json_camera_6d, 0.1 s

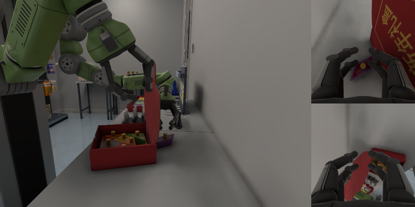R -40 -34 387, 44 76 48, -85 52 -5, 24, tips 18 -20 146, 18 20 147, -18 20 147, -18 -20 146. L 40 83 667, -2 79 -61, -100 -1 3, 24, tips 18 20 147, 18 -20 147, -18 -20 147, -18 20 147. Base. Camera 1083, 1 -97 -23
{"right": {"position": [-0.040, -0.034, 0.387], "rotation": [0.288, 0.386, -0.877, -0.853, 0.520, -0.052], "gripper": 0.024, "thumb": [0.018, -0.020, 0.146], "index": [0.018, 0.020, 0.147], "middle": [-0.018, 0.020, 0.147], "ring": [-0.018, -0.020, 0.146]}, "left": {"position": [0.040, 0.083, 0.667], "rotation": [-0.018, -0.608, -0.793, -1.000, -0.007, 0.029], "gripper": 0.024, "thumb": [0.018, 0.020, 0.147], "index": [0.018, -0.020, 0.147], "middle": [-0.018, -0.020, 0.147], "ring": [-0.018, 0.020, 0.147]}, "base": [0.000, 0.000, 0.000]}

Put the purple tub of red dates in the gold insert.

{"right": {"position": [-0.039, -0.034, 0.387], "rotation": [0.288, 0.386, -0.877, -0.853, 0.519, -0.051], "gripper": 0.024, "thumb": [0.018, -0.020, 0.146], "index": [0.018, 0.020, 0.146], "middle": [-0.018, 0.021, 0.147], "ring": [-0.018, -0.020, 0.146]}, "left": {"position": [0.040, 0.085, 0.670], "rotation": [-0.026, -0.591, -0.806, -0.999, -0.007, 0.037], "gripper": 0.024, "thumb": [0.018, 0.020, 0.147], "index": [0.018, -0.020, 0.147], "middle": [-0.018, -0.020, 0.147], "ring": [-0.018, 0.021, 0.147]}, "base": [0.000, 0.000, 0.000]}
